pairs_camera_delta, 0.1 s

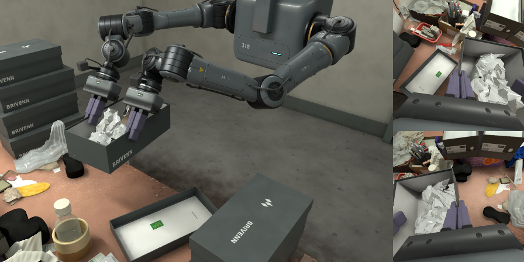R -306 -31 941, -33 94 -7, -87 -27 42, 6. L -176 10 881, -33 94 -7, -87 -27 42, 6. Base. Camera 729, 2 -86 -51

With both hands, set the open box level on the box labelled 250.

R: position x=+31 y=+2 z=-31 rotation rx=-0.1 ry=+3.8 rz=+2.4 grip=-2 | L: position x=+25 y=+7 z=-40 rotation rx=-0.1 ry=+3.9 rz=+2.4 grip=-2 | base forward=+0 left=+0 turn_left=+0.0
